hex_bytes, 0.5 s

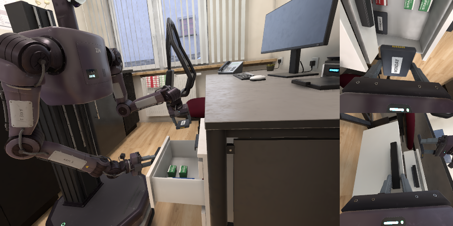R -142 478 780, 88 12 46, 15 -99 -3, 25. L 45 341 941, 21 91 35, -97 15 19, 79. Camera 609, -3 28 96, 99 10 0

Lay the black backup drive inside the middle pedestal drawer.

801800800800800800E42B43934AF96678128BA65C
